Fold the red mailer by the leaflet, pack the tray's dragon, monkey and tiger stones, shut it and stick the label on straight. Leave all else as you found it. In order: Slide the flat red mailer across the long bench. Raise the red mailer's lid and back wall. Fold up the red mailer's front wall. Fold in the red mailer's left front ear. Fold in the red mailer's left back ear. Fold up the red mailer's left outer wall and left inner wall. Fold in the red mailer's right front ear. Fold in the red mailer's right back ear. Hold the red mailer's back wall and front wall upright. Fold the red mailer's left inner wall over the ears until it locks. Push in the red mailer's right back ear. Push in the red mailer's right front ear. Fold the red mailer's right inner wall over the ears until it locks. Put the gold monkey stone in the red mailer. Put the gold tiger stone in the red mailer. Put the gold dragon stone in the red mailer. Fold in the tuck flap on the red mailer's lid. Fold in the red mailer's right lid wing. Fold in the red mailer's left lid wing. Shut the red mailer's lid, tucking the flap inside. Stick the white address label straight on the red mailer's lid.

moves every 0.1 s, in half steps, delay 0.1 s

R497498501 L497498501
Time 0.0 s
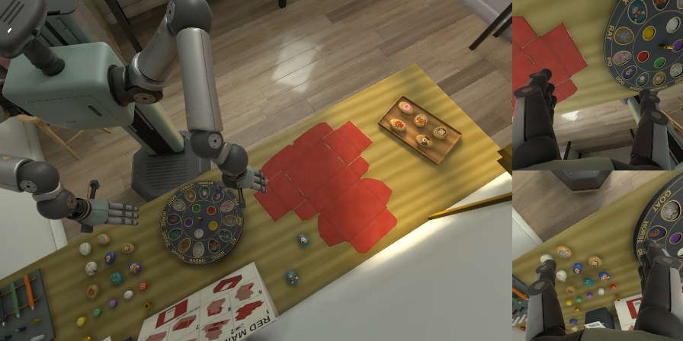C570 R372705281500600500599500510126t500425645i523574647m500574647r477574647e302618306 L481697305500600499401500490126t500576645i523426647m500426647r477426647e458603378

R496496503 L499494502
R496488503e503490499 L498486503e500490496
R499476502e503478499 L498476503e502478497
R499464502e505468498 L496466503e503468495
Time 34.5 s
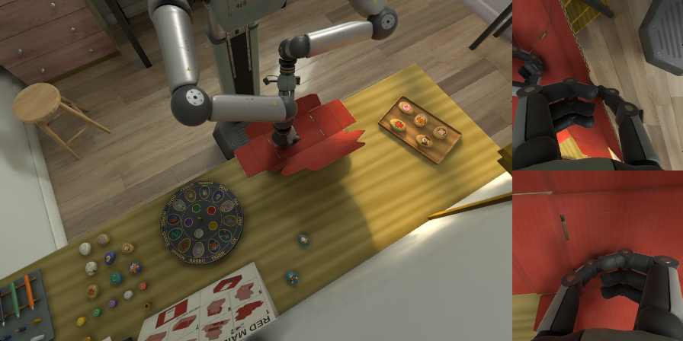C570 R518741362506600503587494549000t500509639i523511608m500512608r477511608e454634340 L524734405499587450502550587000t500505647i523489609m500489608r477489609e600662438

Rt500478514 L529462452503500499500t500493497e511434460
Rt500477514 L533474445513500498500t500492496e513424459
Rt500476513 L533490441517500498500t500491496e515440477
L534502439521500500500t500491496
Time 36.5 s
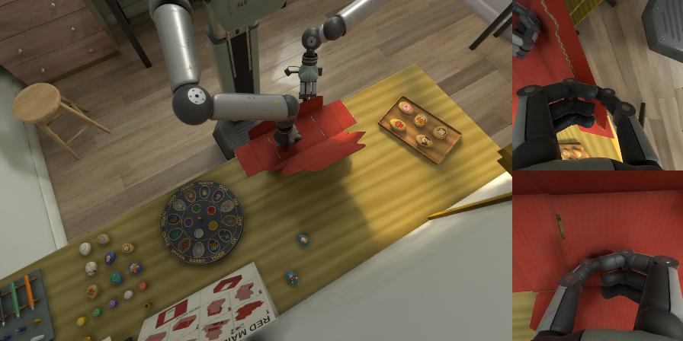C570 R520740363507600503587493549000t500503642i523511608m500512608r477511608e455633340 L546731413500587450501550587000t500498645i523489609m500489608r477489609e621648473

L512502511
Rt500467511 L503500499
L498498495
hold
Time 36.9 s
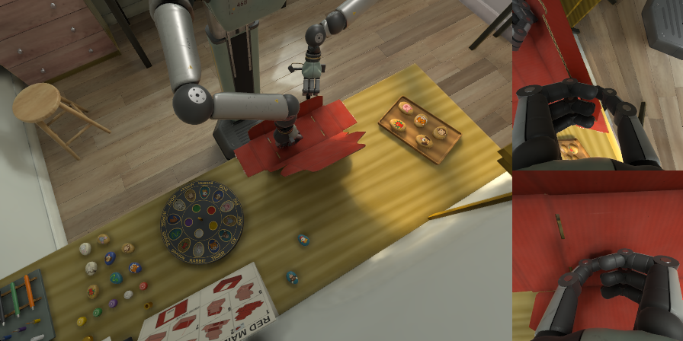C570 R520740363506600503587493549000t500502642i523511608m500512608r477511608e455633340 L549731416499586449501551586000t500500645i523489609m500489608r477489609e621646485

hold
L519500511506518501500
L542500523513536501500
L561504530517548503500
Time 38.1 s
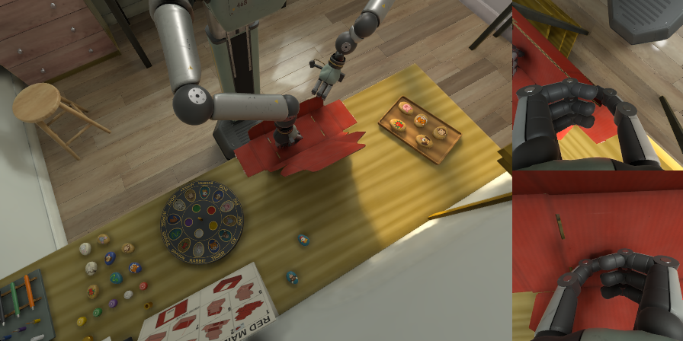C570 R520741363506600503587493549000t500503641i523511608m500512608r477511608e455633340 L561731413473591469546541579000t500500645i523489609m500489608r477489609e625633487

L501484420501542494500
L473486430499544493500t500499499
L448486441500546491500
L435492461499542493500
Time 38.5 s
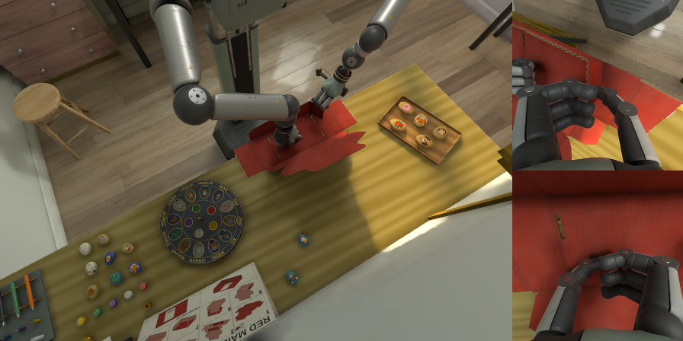C570 R520740363506600503587493549000t500502642i523511608m500512608r477511608e455633340 L559728398469593478570538560000t500501646i523489609m500489608r477489609e625630468

L437498478498536495500t500498499
L456504492500524496500t500498499
Rt500466513 L483500497t500498499
L517488503501490503500t500498499e508486518
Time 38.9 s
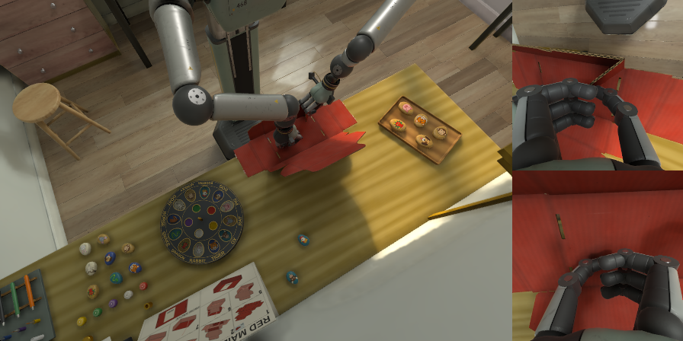C570 R520740363506600503587493549000t500503642i523511608m500512608r477511608e455633340 L548728394469594485584535542000t500500645i523489609m500489608r477489609e620631451

L546472507500476504500
L557456513498476503500
L555448512494490503500
Rt500465512 L554466498487520499500t500500501
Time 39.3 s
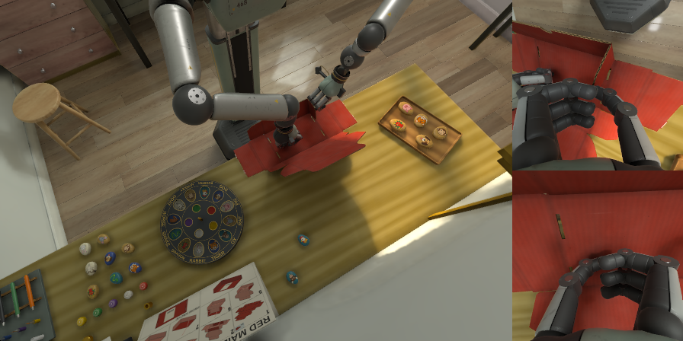C570 R520740363506600503587493549000t500502642i523511608m500512608r477511608e455633340 L559719397468592479576538552000t500499644i523489609m500489608r477489609e625625465

L555494480480550496500
L562516466474568493500
L570528457468574491500e500498500
L575534452464576491500e498500487
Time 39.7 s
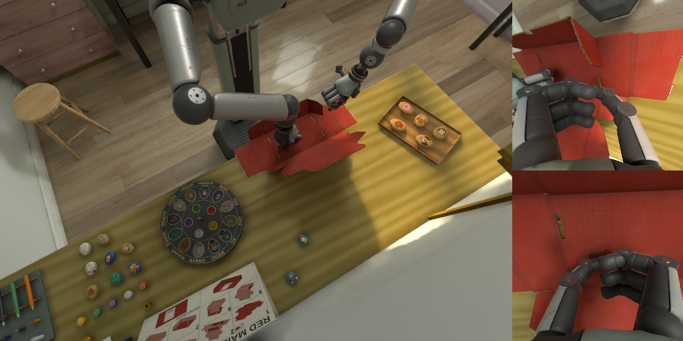C570 R520740363506600503587493549000t500502642i523511608m500512608r477511608e455633340 L570720392463590477591540513000t500500645i523489609m500489608r477489609e625624469

L573536451464576491500e495502472
L571538450462576490500
L567538446460574489500
L551536446460568489500
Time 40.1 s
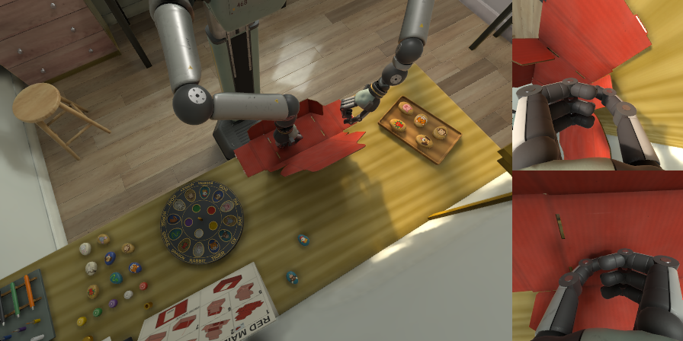C570 R520740363506600503587493549000t500502642i523511608m500512608r477511608e455633340 L587728381455586476583529452000t500500646i523489609m500489608r477489609e624625463

L537534445462564490500
Rt500466511 L518530451466554490500
L499524456473542492500
Rt500467511 L471510466482526495500
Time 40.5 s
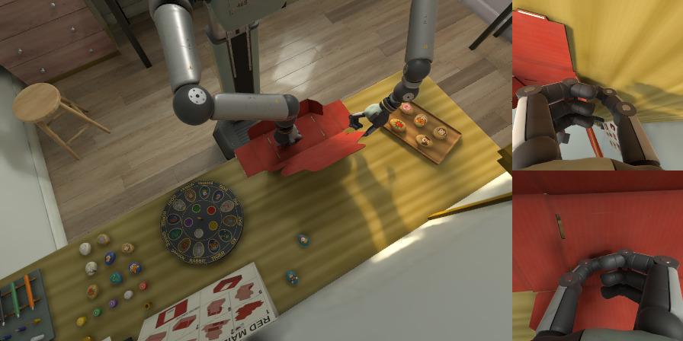C570 R520740363506600503587493549000t500502642i523511608m500512608r477511608e455633340 L594735370450583474553506416000t500500646i523489609m500489608r477489609e620628451

L451496482492510498500
L448482512501496498500
L455474539508484498500e518476542
L456476554515468497500
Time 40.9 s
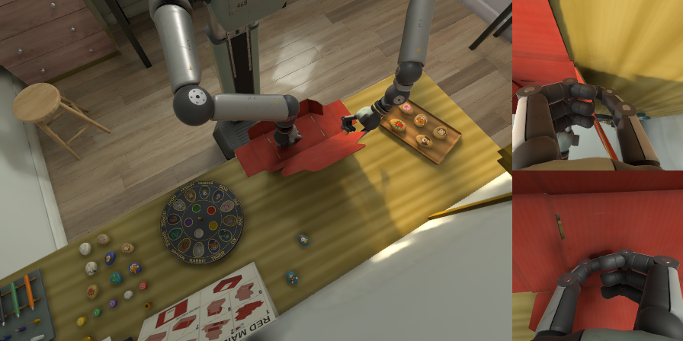C570 R520741363506600503587493549000t500502641i523511608m500512608r477511608e455633340 L584733369450583474549502413000t500500646i523489609m500489608r477489609e619629449

L448482556521456496500t500500499
L434484541525448496500
Rt500468513 L421486518526444498500
L422490488526442498500
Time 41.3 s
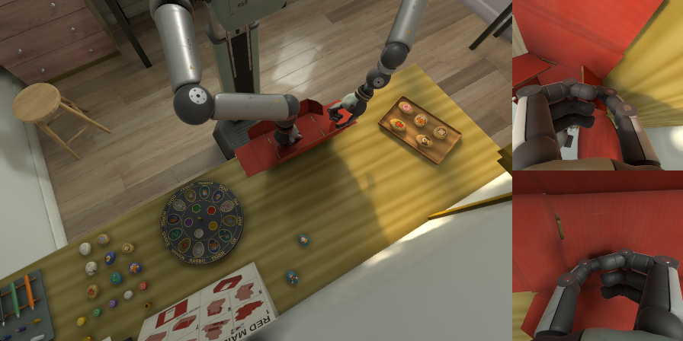C570 R520741363506600502587493549000t500501641i523511608m500512608r477511608e455633340 L573729379462588472576512436000t500501646i523489609m500489608r477489609e623626459

L431494468524444498500e475502426
L446498461520454497500t500498499
L466502467514466499500t500498499
L490502490504488500500
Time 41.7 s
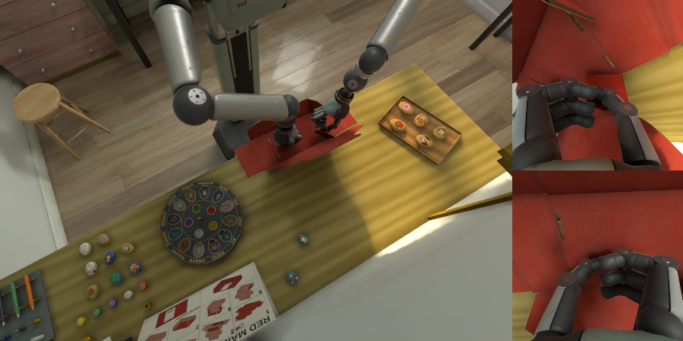C570 R520741363506600503587493549000t500503641i523511608m500512608r477511608e455633340 L560728373474593474594518470000t500500645i523489609m500489608r477489609e619627446

L509492509496510500500
Rt500466513 L533472527487530502500
L545456534485542503500
L538458526487534502500
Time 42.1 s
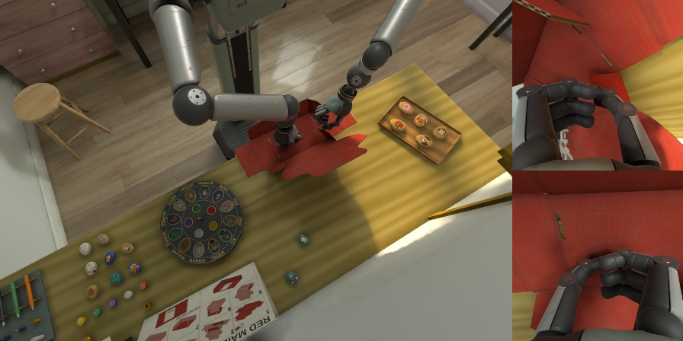C570 R520740363506600503587493549000t500503641i523511608m500512608r477511608e455633340 L563724376470591473590517460000t500499644i523489609m500489608r477489609e620625449

Rt500466513 L522468514493520501500t500501501
L508482502496510500500
L501494498
hold
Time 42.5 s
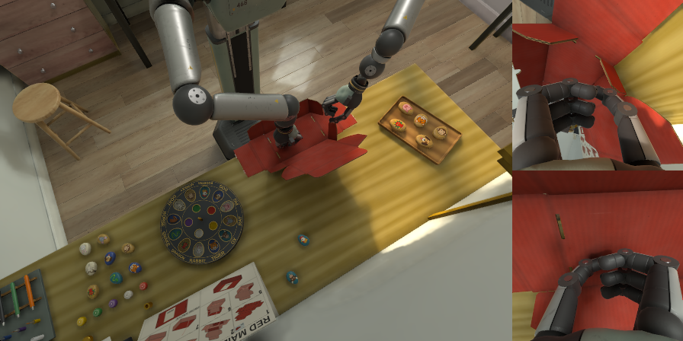C570 R520740363506600503587493549000t500502642i523511608m500512608r477511608e455633340 L568718379466590472583515446000t500500645i523489609m500489608r477489609e623621459

hold
hold
hold
L499502497
hold
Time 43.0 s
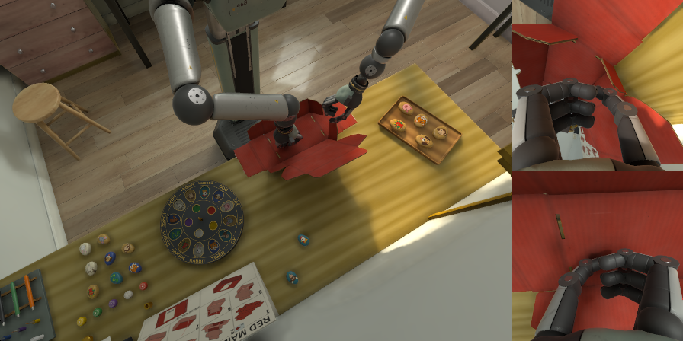C570 R520740363506600503587493549000t500502642i523511608m500512608r477511608e455633340 L568719379466590472583515446000t500500645i523489609m500489608r477489609e623621459

hold
hold
R483536511 L507496520508486507500
R476536519 L518494546515470511500
R479536518 L524506573519458515500
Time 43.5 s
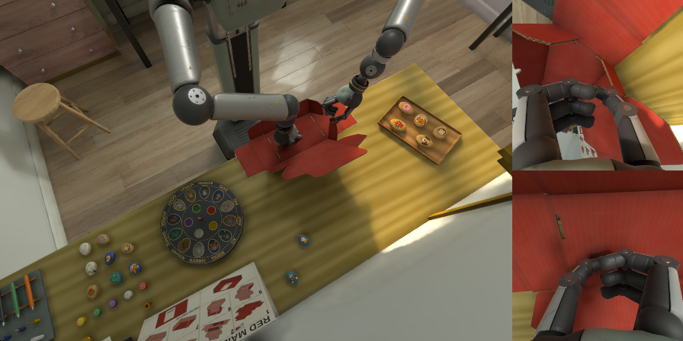C570 R520740363507600502587493549000t500502642i523511608m500512608r477511608e455633340 L569718381465590473585518450000t500500645i523489609m500489608r477489609e624622461

R481536514t500465512 L522520592524450518500e512506582
L520534607528446520500
L518540611528444520500
L518548615529442521500
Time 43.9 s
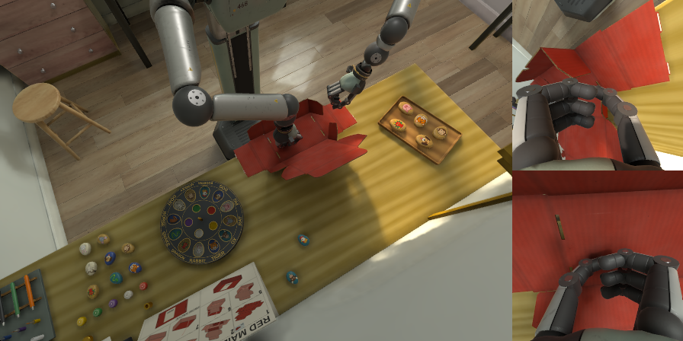C570 R520740363507600502587493548000t500502642i523511608m500512608r477511608e454634340 L574724403462589475593537493000t500500645i523489609m500489608r477489609e626624484

L517550610529444521500
Rt500466512 L508558589527452517500
L502564563521464512500
Rt500467511 L501568523510482506500e501518482
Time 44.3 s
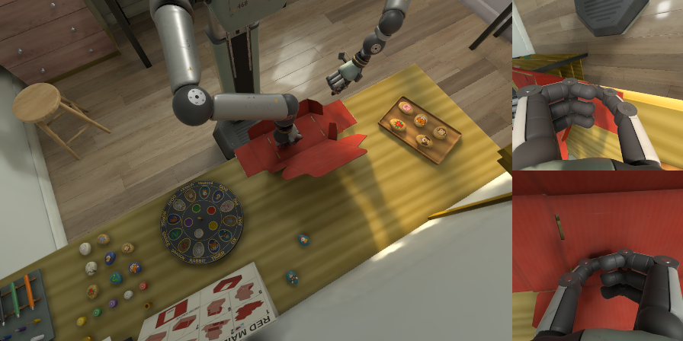C570 R520740363507600501587493548000t500502642i523511608m500512608r477511608e454634340 L577734423459588478582546533000t500500645i523489609m500489608r477489609e625627497

L506568494503494502500
L515542465
L523512451
L520482461
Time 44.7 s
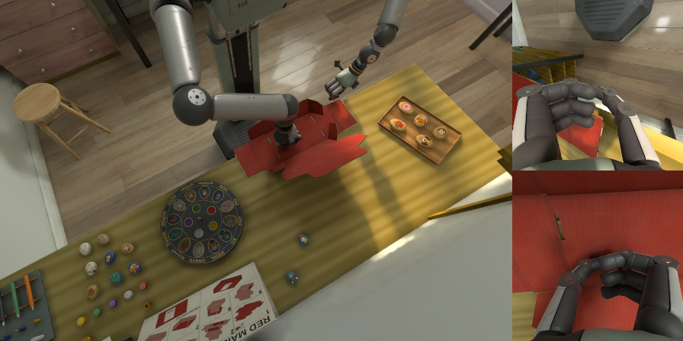C570 R520740363507600502587493548000t500502641i523511608m500512608r477511608e455634340 L580747422458588478578547541000t500500645i523489609m500489608r477489609e625632489

L509460480
L500438488
L491424488500500500500
L481418480497500505500t500499499
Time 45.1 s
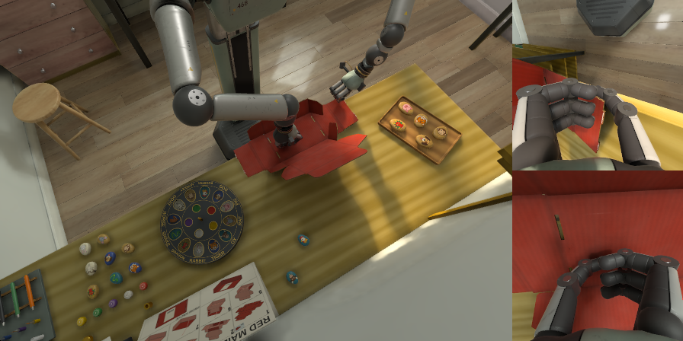C570 R520740363507600502587493548000t500502641i523511608m500512608r477511608e455634340 L582737417458588478578547542000t500501646i523489609m500489608r477489609e625627492

L471422475495500513500
Rt500468513 L461428467490500522500e501484507
L450440463484500528500
L439458457481500533500t500498499
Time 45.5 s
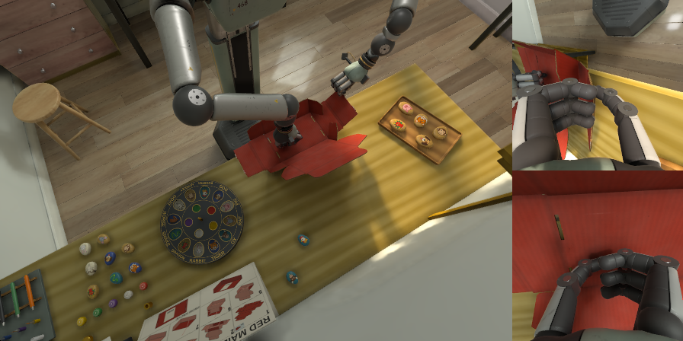C570 R520741363507600502587493548000t500502641i523511608m500512608r477511608e455634340 L576723412450583474573556539000t500501645i523489609m500489608r477489609e625624494

L429482456482500536500
L428516457485500531500
L427548462491500520500t500497499
L429558463501500498500e499536424
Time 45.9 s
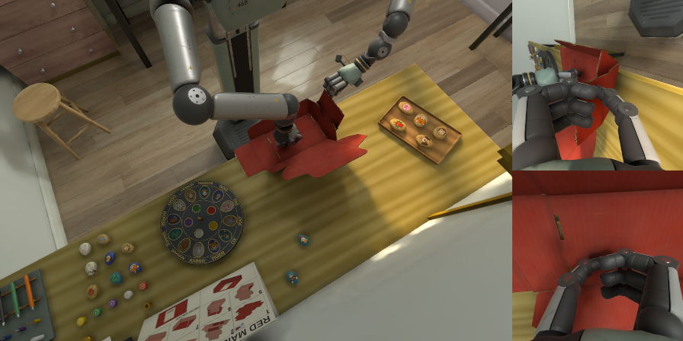C570 R520740363507600501587493548000t500502642i523511608m500512608r477511608e454634340 L561719402432564464556577530000t500500645i523489609m500488608r477489608e625631487

L437556469513500477500
L446546474517500466500
L453536478519500462500t500506505
L464526482517500470500
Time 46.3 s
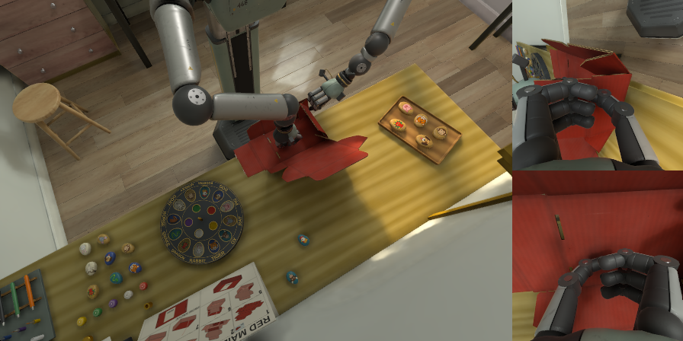C570 R520740363507600501587493548000t500502642i523511608m500512608r477511608e455634340 L550728396440573469565568534000t500488637i523489609m500489608r477489608e625634474

L475518488511500481500t500512510
L482514492t500514511
L485512494502500497500t500516512
L503498504497500510500t500518513
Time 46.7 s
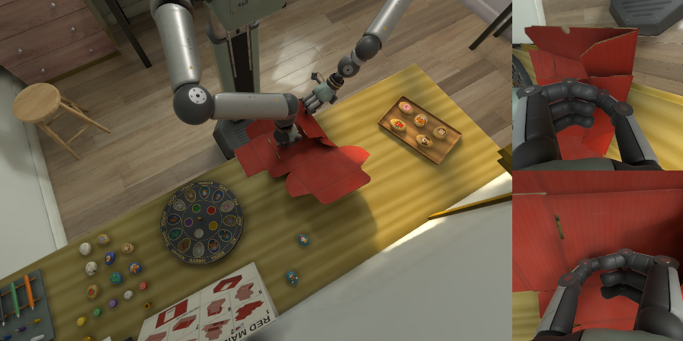C570 R520740363507600501587494549000t500501642i523511608m500512608r477511608e455633340 L547730395451583474573556539000t500487635i523489609m500489608r477489608e623633464

R481534514 L526482515490500522500t500520514
R483528514 L558468532491500520500t500520512
R485516515 L577450543493500512500t500516506
R488500514 L584440547502500492500t500511503e506448575
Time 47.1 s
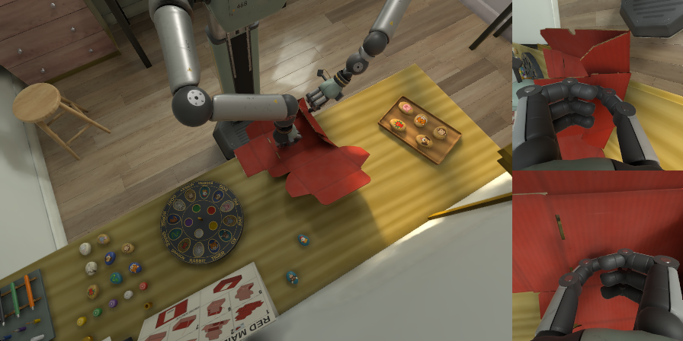C570 R520740363507600502587493548000t500503642i523511608m500512608r477511608e454634340 L552726398441575469566566536000t500503648i523489609m500489608r477489608e625632477

R488488509t500468510 L577438543513502473500t500498498
R484474500t500474507 L566432537519502467500t500492496
R478458490t500482503 L553430527518500469500t500490495
R465442481t500509497e467456489 L522438505515500474500
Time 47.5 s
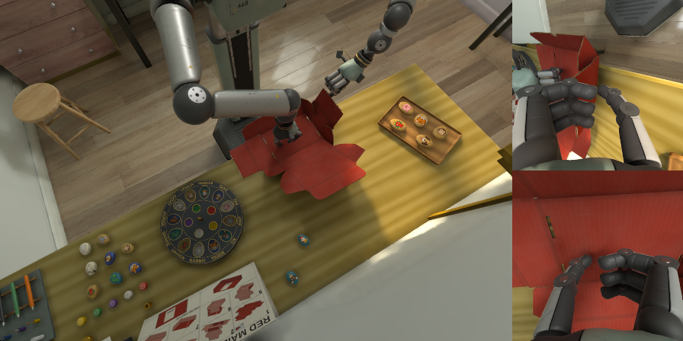C570 R518735364505600502587495549020t500474653i523511608m500512608r477511608e453630339 L571710408454585476575552540000t500506648i523489609m500489608r477489608e626619492

R449438476t500520494 L487454482512500479500t500496498
R453452478t500521494 L463476459511500481500
R466470483t500517494 L450496449510500483500
R481488489t500512496 L445518442510500483500e482484360
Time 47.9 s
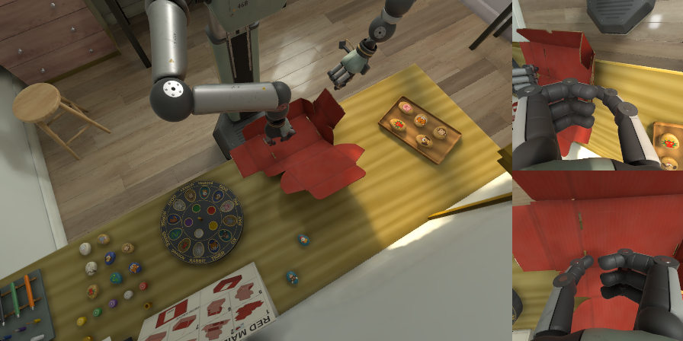C570 R510724360505600502587495549006t500488650i523511608m500512608r477511608e444623337 L569702404466592482581539544000t500501645i523489609m500489608r477489608e626615480

R493496496t500508497 L442538440511500481500
L442558440509500480500
L442576440509502480500
L445584442510502478500
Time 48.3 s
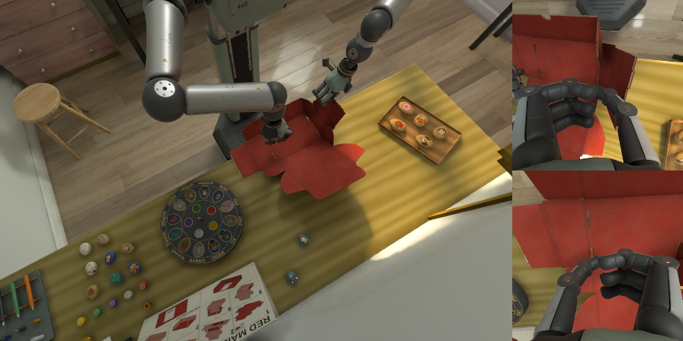C570 R508722359505600502587495549000t500499646i523511608m500512608r477511608e442621337 L558710391479597490586524546000t500501645i523489609m500489608r477489608e620615449

L453584449509500480500
L465576464507500483500
L482568483504500489500e451534448
L493558496
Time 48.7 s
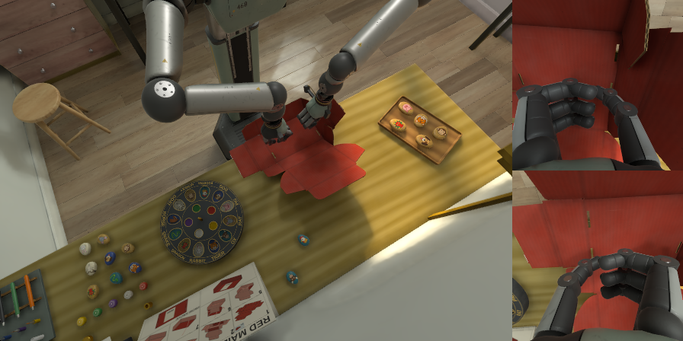C570 R508723359505600502587495549000t500499645i523511608m500512608r477511608e442621337 L549728380493600498588507547000t500501645i523489609m500489608r477489608e604624423

L499554502
L501546503
L501538503500500500500
L497534501
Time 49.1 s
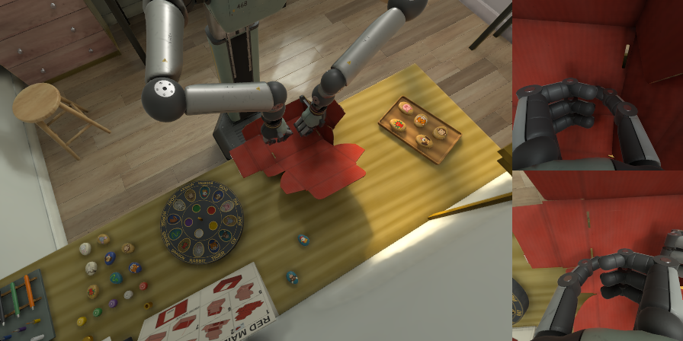C570 R508722359505600502587495549000t500499645i523511608m500512608r477511608e442621337 L548740379495600498588505547000t500499644i523489609m500489608r477489608e600630420

L496534503
L498528503t500507506
Lt500512510
Lt500514512
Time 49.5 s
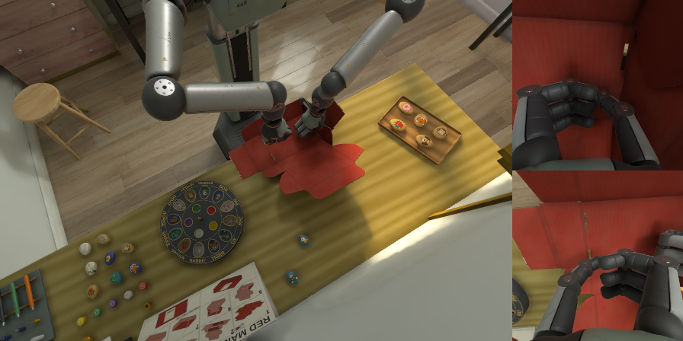C570 R508723359505600502587495549000t500499645i523511608m500512608r477511608e442621337 L548742379495600497588506547000t500487635i523489609m500489608r477489608e600632421

Lt500516513
Lt500524515
Lt500527516
Lt500529516
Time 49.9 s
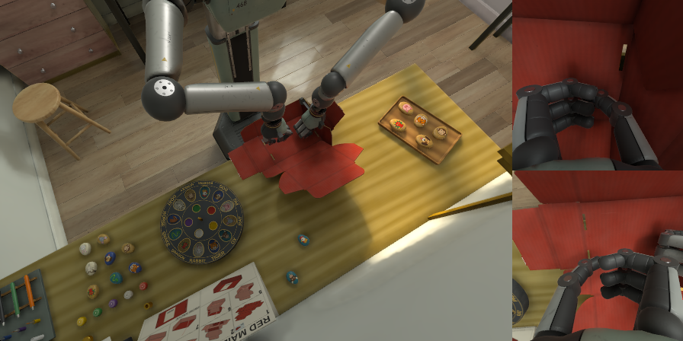C570 R508723359505600502587495549000t500499645i523511608m500512608r477511608e442621337 L548743379494600497588507547000t500485635i523489609m500489608r477489608e600632421

R503498499 Lt500531516
L502522508t500532516
Lt500534517
Lt500535517
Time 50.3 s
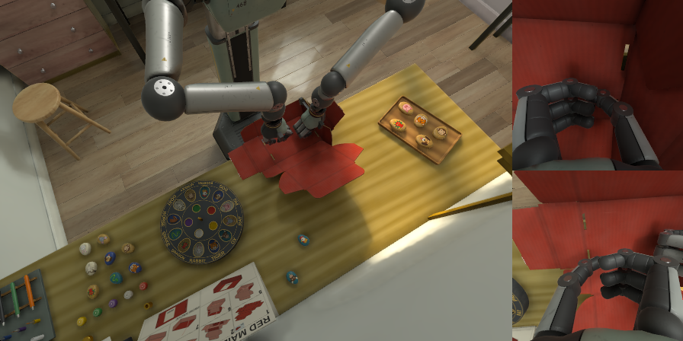C570 R508722359505600502587495549000t500499645i523511608m500512608r477511608e442621337 L547742378494600497588507547000t500488637i523489609m500489608r477489608e600632421

Lt500537517
R486502504501506498500
R459508507502514492500 Lt500539516
R428514510503522486500 Lt500541516
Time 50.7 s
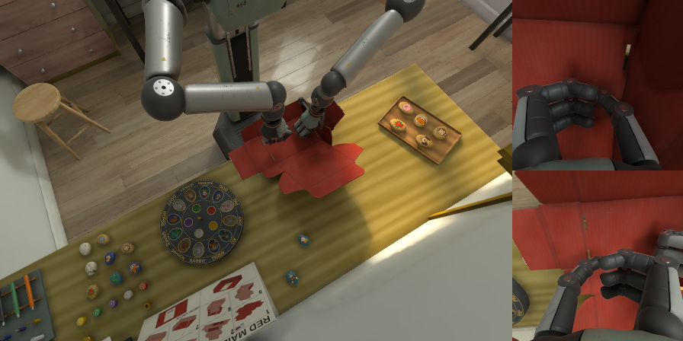C570 R507723359505600502588494548000t500500645i523511608m500512608r477511608e441622337 L547742378493600496588508546000t500490639i523489609m500489608r477489608e600632421

R403520514504530481500 Lt500537516
R389522518505536478500 Lt500539515
R384524523508540477500e310518566 Lt500539515
R397524525510536478500e332510583
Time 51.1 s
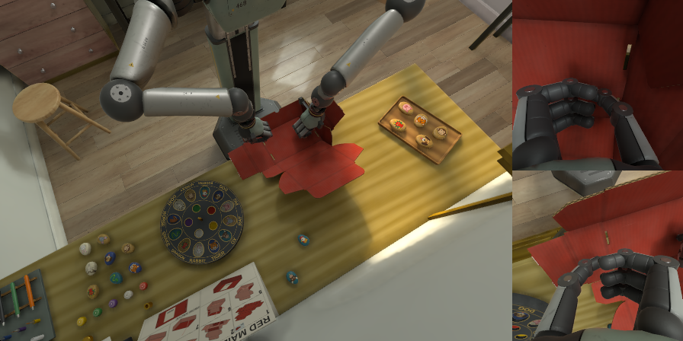C570 R488727362519598503594481527000t500500645i523511608m500512608r477511608e410627341 L546741378493600496588508546000t500491640i523489609m500489608r477489608e600632421

R417524529511532481500e363506586
R445526538510528483500 Lt500544514
R468532549510526483500 Lt500538514
R494528547508522486500 Lt500543514
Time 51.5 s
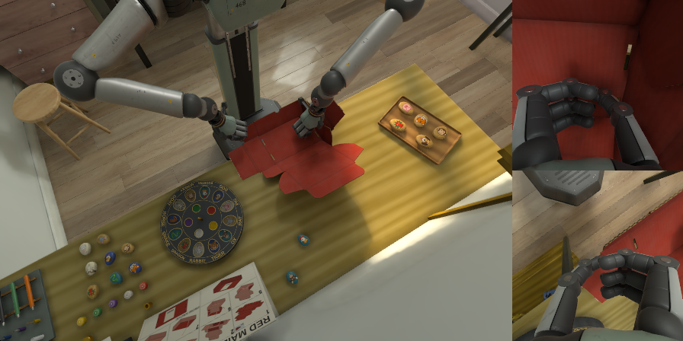C570 R469732369534594503594465502000t500500645i523511608m500512608r477511608e380628358 L546741378493600496588508546000t500492640i523489609m500489608r477489608e600632421

R520516538507516492500 Lt500538514
R538500521505508496500 Lt500542514
R548482499501500498500 Lt500537514
R549472474500490500500 Lt500541514
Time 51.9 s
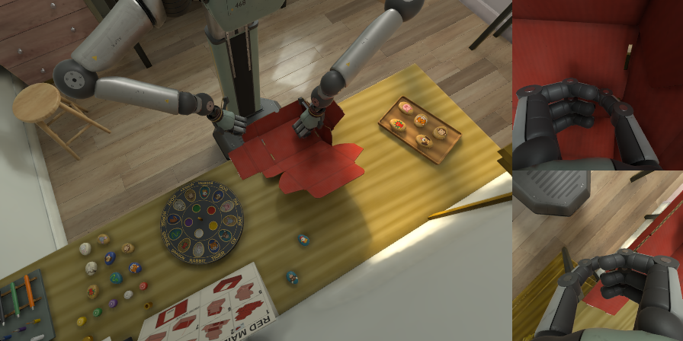C570 R473735377542591503590459488000t500500645i523511608m500512608r477511608e380632359 L546741378493600496588508546000t500492640i523489609m500489608r477489608e600632421

R546468450499480502500e544482463 Lt500536514
R548472442495470504500 Lt500541514
R561480447495462504500 Lt500536514
R574486470495458504500 Lt500540514
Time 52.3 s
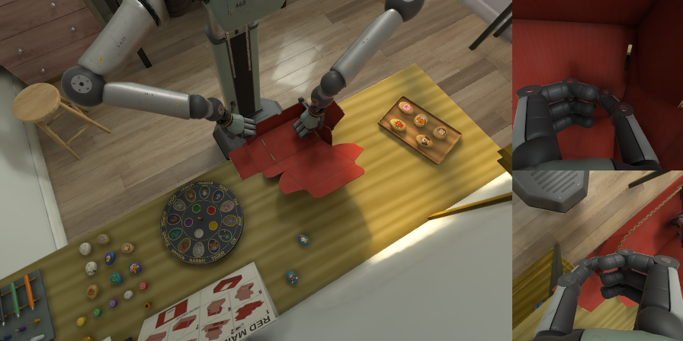C570 R483729367539592508592460505000t500499646i523511608m500512608r477511608e392629350 L546741378493600496588508546000t500492640i523489609m500489608r477489608e600632421

R579484498493456505500t500502499
R571488524493458505500 Lt500535514
R559496538494460503500e588498469
R543502538496468503500e569500479 Lt500535514
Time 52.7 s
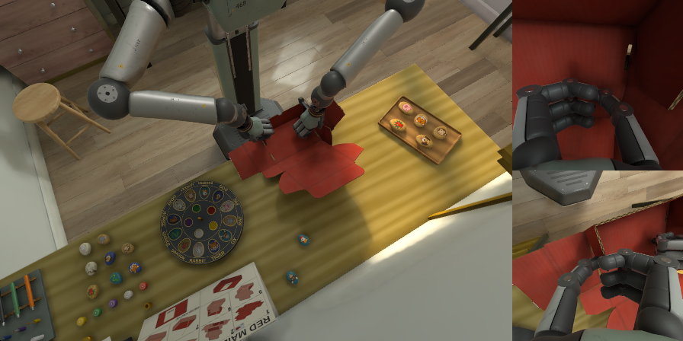C570 R499727368532593516586464536000t500499645i523511608m500512608r477511608e413629341 L546741378493600496588508546000t500491640i523489609m500489608r477489608e600632421

R523502524497484501500t500502499e537502491
R499494502501502498500t500502499e495496502
R476480477504520497500t500502499
R461462462504526497500
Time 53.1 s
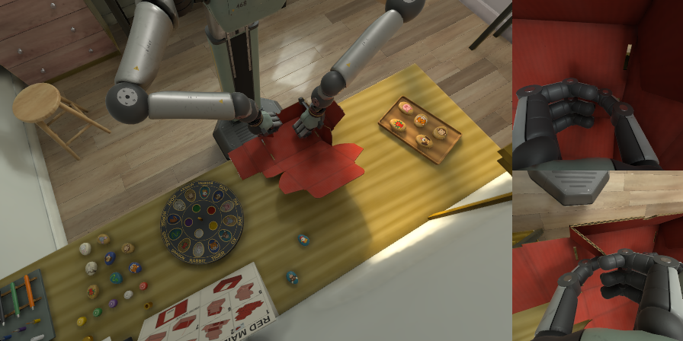C570 R502727371530594518582465545000t500500645i523511608m500512608r477511608e416628340 L546741378493600496588508546000t500491639i523489609m500489608r477489608e600632421

R456446460502520497500
R466456458495496493500t500500501
R483482452487464486500t500499500
R496508438482440483500
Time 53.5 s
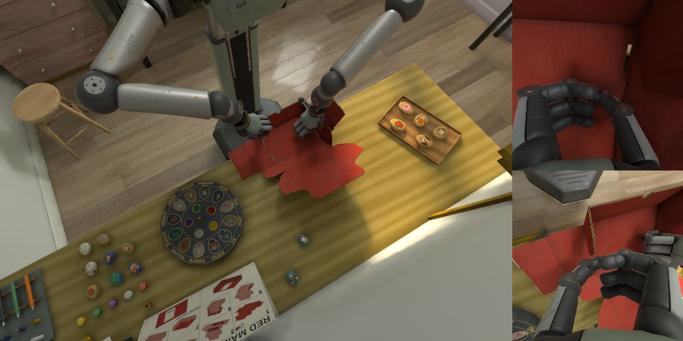C570 R493718363536592514585461536000t500501645i523511608m500512608r477511608e400623345 L546741378493600496588508546000t500491639i523489609m500489608r477489608e600632421

R501526425477428480500t500499500e500498500
R502538414474424476500
R503542412472424475500
R505546413469424474500
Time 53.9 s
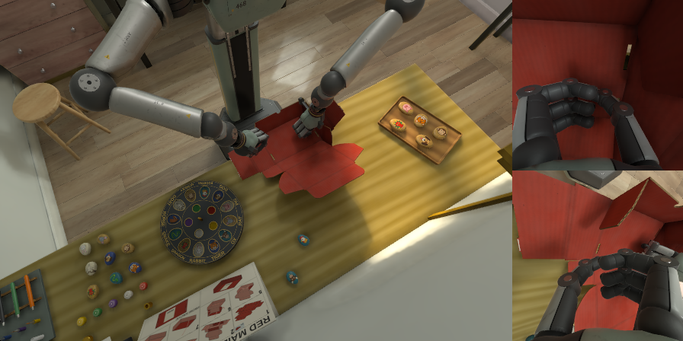C570 R493723344542589520543461582000t500500645i523511608m500512608r477511608e400624345 L546741378493600496588508546000t500491639i523489609m500489608r477489608e600632421

R509544414469426474500
R514546418467428473500e554512482
R521546422465430472500e567512478
R526544437469436474500e569518483
